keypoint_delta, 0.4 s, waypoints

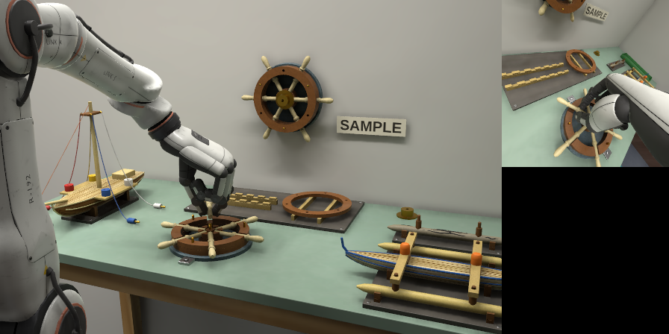R -103 377 1025, -7 99 11, 99 6 10, 0, tips 32 60 175, 32 87 178, 8 51 103, -13 47 96, -28 48 88. Base. Camera 436, -1 27 96, 100 3 0

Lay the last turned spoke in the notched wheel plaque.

R500504500498500498498500498t501506498i499494498r499500499l501501500
